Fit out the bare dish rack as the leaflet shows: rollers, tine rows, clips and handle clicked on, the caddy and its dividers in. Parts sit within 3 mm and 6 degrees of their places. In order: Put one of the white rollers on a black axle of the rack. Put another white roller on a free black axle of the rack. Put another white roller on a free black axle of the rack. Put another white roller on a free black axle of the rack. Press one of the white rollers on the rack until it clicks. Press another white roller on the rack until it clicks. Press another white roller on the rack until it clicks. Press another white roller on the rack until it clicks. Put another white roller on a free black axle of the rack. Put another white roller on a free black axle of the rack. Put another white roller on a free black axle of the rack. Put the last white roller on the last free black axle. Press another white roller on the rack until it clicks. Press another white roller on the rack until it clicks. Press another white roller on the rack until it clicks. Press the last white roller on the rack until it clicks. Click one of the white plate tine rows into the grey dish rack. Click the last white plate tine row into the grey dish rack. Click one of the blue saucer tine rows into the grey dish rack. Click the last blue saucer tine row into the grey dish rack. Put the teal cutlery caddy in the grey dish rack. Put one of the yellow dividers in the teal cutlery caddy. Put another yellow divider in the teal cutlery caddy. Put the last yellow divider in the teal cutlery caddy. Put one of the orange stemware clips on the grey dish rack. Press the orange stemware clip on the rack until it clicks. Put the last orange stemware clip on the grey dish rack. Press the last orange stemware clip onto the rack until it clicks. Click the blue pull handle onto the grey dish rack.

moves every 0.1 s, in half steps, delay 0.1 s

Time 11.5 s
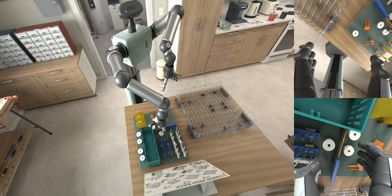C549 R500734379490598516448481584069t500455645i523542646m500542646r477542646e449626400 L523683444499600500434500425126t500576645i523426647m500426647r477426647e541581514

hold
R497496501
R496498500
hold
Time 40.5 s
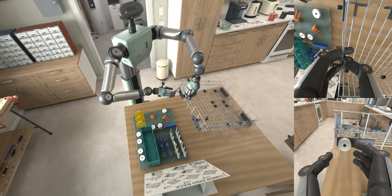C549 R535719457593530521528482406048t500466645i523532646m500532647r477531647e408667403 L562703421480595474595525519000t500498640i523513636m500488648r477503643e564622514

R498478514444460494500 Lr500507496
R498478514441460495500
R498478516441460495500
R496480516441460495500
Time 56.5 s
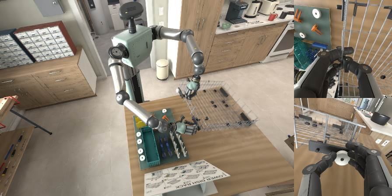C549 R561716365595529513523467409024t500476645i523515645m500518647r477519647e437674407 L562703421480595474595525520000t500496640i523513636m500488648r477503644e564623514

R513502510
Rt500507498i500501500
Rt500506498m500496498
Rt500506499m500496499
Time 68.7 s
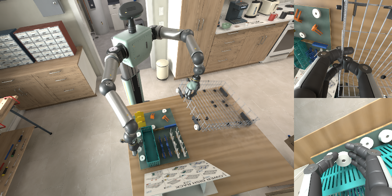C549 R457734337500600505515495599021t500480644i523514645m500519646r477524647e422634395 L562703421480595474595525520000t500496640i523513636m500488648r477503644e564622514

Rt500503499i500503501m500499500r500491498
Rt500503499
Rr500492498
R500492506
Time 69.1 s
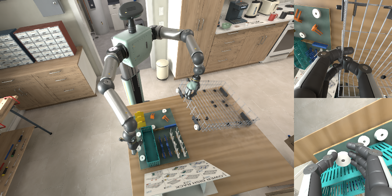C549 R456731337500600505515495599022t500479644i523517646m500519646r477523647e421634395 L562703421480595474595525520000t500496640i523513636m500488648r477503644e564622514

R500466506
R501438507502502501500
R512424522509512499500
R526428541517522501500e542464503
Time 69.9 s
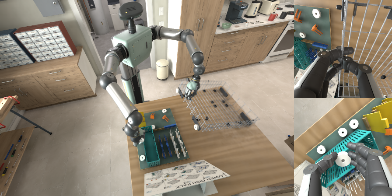C549 R468715350505596527543474586022t500479644i523517646m500519646r477522647e433625397 L562703422480595474595525520000t500496640i523513636m500488648r477503644e564622514

R558500589542554503500m500498500e532514502
R557500591542554503500t500508497i500499499e497516497
R559502592541554500500e464520493
R558504594543554501500e441532491 Li500507495
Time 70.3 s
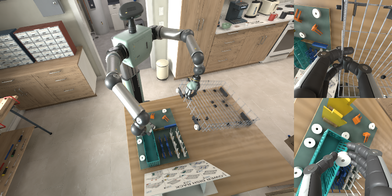C549 R480715366517586548570455556022t500479644i523517645m500519646r477522647e434626397 L562703421480595474595525520000t500496640i523513636m500488648r477503644e564623515

R559500592543556501500e424546494 Le494496489
R557500591541554500500t500507498m500498499r500490497
R559496588539554499500m500497499 Li500506496
R560498590541556500500t500508498
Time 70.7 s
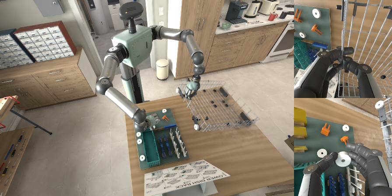C549 R496715388541567562584446502022t500480644i523516645m500519646r477523647e412639396 L562703421480595474595525520000t500496640i523513635m500488648r477503643e564622514

R561494588539558499500
R559492588539558499500
R561490588539556499500e437542526
R562490589539556499500t500507498m500498500
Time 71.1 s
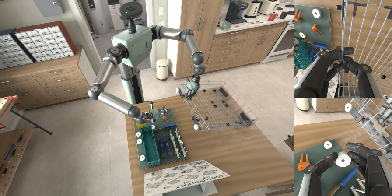C549 R509715407566549557576455452021t500480644i523516645m500519646r477523647e394651401 L562703421480595474595525520000t500496640i523513636m500488648r477503643e564622514

R562490589540558497500
R562492591542558498500t500506498m500499499r500491497
R560490586539556499500t500505498i500501501m500499499r500493498
R558490583537554500500
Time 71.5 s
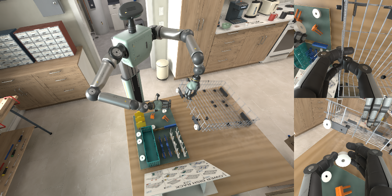C549 R523714425585535539548476416022t500479644i523516645m500519646r477523647e390660405 L562703421480595474595525520000t500496640i523513636m500488648r477503643e564622514

R552492574533548499500r500491497
R544494562527538498500t500507498i500499500m500498500r500490497
R543500542515526500500t500508498
R543504527506514500500t500507498m500499500
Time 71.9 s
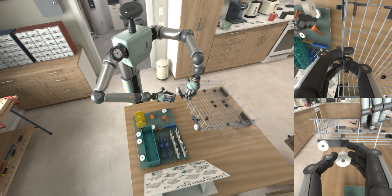C549 R534713439594528518520498402022t500479644i523517646m500519646r477522647e396672409 L562703421480595474595525520000t500496640i523513636m500488648r477503643e564622514

R529504514t500504499i500501500r500492498
Rm500500499r500493498
Rt500503499i500502500m500501500
hold
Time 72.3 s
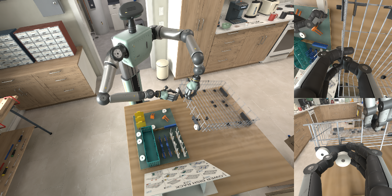C549 R540714441595528515516500401022t500479645i523517646m500519646r477522647e399675409 L562703421480595474595525520000t500496640i523513636m500488648r477503643e564622514

Rt500504499r500492498 L500492504500502500500
Rt500506498i500499500m500499500
R499498502m500498500
R500498500t500508498i500498500m500497500r500491498 Lr500504498
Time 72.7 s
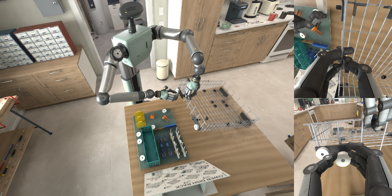C549 R539714441595528515516499401023t500479645i523518646m500520646r477522647e399675409 L562703421480595474595525519000t500496640i523513636m500488648r477503643e563622514

R500498500
Rt500507498r500490497
Rt500505499m500498500r500492498
Rt500504499i500501500m500499500r500493498
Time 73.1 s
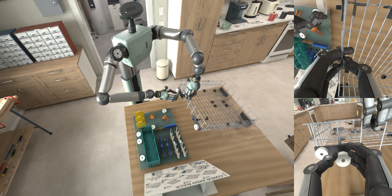C549 R540714441595528515516499401022t500479645i523516646m500519647r477522647e399675409 L562703421480595474595525519000t500496640i523513636m500488648r477503643e563622514

R507500503501502498500t500503499i500502500m500500499r500494498
R522502505500504496500t500502500m500501500r500495499
R529504508499504497500i500502501
R529504508t500503499i500501500r500493498
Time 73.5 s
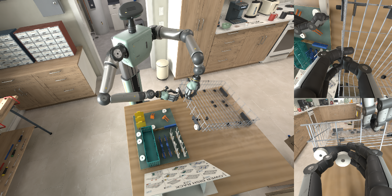C549 R543714441595527513514499401024t500478645i523518646m500520647r477522647e402678410 L562703421480595474595525519000t500496640i523513636m500488648r477503643e563622514

R526504506m500499499
R520504509m500498499r500494499
R515504506 L498494506
R507500505t500506498i500499500m500497499r500494498
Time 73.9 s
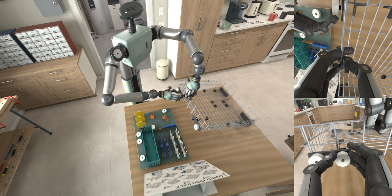C549 R548716442596527513513499401024t500478645i523518646m500519646r477522647e407681411 L562703421480595474595525519000t500496640i523513636m500488648r477503643e564622514

Rt500507498i500498500r500493498
Rt500509497i500497499m500496499r500492497
Rt500510497r500491497
Rt500505499i500499500m500498500r500495499
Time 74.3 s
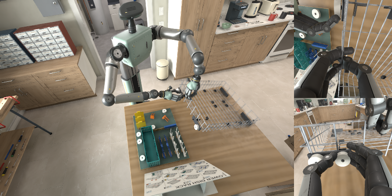C549 R548716442595527513514499401022t500478645i523516645m500518646r477522647e407681411 L562703422480595474595525519000t500496640i523513636m500488648r477503643e564622514

R500496504t500500501i500501501m500501500r500499500
Rt500499500i500502501r500501500
R500498504t500498500i500503500m500501500
Rm500502500r500501500
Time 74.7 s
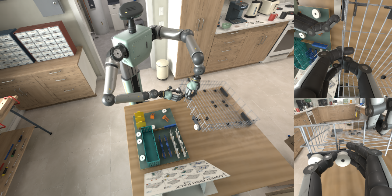C549 R548716442595527513514499401024t500478645i523517646m500519646r477523647e407681411 L562703422480595474595525519000t500496640i523514635m500488648r477504643e564622514

Rt500498500i500503500r500501500
Rt500494500i500505500m500505500r500505500
Rt500489500i500510501m500509500r500507500 Lt500475479
R493498501t500486500i500511500m500510500r500508499
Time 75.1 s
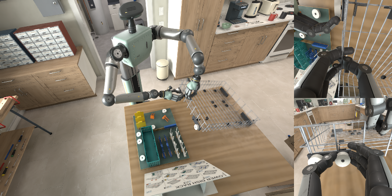C549 R548716442595527513514499401029t500475644i523521646m500523646r477526647e407681411 L562703422480595474595525519000t500496640i523514635m500488648r477504643e564623514

R480494500t500486500i500509500r500505499 Lt500475480i500505497r500503499
R466488499t500494500i500505500
R460486498t500500501m500502500r500501500
R465488496e474478494 Li500506496r500504498
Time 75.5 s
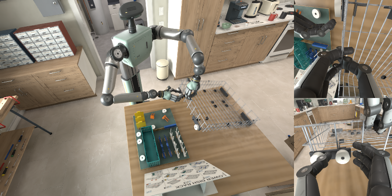C549 R545715441595527513513499401050t500463644i523531646m500531646r477532646e403679411 L562703421480595474595525519000t500496640i523513636m500488648r477503644e564622514

R483492499t500503500e492488494
Rt500502500e501498498 Lr500505498
hold
hold
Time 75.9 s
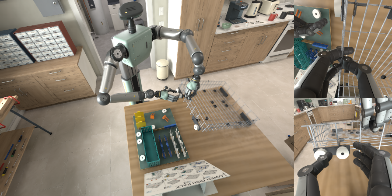C549 R540713440596527513513499401048t500466645i523531646m500532646r477532646e400676410 L562703421480595474595525519000t500496640i523513636m500487648r477503644e564622514

hold
R493500501487494501500
R490500498471486501500
R488500497462478503500
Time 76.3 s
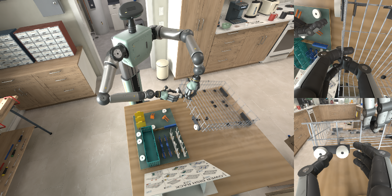C549 R539714440595529515518489402048t500466645i523531646m500532646r477532646e399675409 L562703421480595474595525519000t500496640i523513636m500487648r477503644e563622514

R488502497453474504500
R487502495446470505500
R484502496443466507500
R481502494439464507500e511460479
